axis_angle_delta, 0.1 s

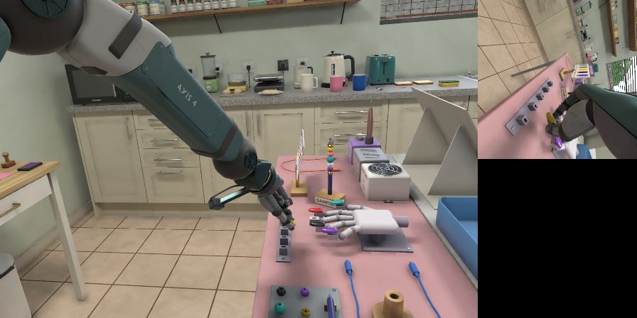R 648 -394 82, 1 -47 -88, 100 -3 3, 4, tips 15 33 125, 16 59 126, 7 45 63. Base. Camera -12 -402 452, 93 15 -32, 14 -99 -7

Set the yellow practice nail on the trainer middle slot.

position: 3.5 -2.6 0.0; rotation: 0.44 0.90 0.07 0.4; gripper: 0.0; thumb: 0.1 1.0 -0.3; index: 0.2 -1.1 -0.4; middle: 0.0 -0.1 0.0
base: 0.0 0.0 0.0
